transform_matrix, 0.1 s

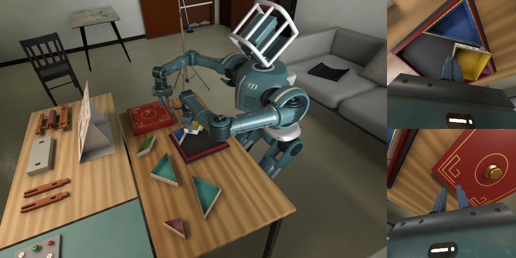R 443 -347 115, 0 1 -100, 85 -52 0, 24. L 380 -97 77, 0 -1 -100, -67 -74 1, 2. Base. Camera 674 811 858, -25 -73 -63, -92 38 -8
right matrix: 0.522 0.853 0.001 0.443 0.853 -0.522 0.008 -0.347 0.008 -0.003 -1.000 0.115; gripper: 0.024
left matrix: 0.739 -0.673 0.000 0.380 -0.673 -0.739 -0.007 -0.097 0.005 0.005 -1.000 0.077; gripper: 0.002
base: 0.000 0.000 0.000

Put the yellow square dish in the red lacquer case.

right matrix: 0.522 0.853 0.001 0.443 0.853 -0.522 0.008 -0.347 0.008 -0.003 -1.000 0.116
left matrix: 0.739 -0.673 0.000 0.380 -0.673 -0.739 -0.009 -0.097 0.006 0.007 -1.000 0.067; gripper: 0.000
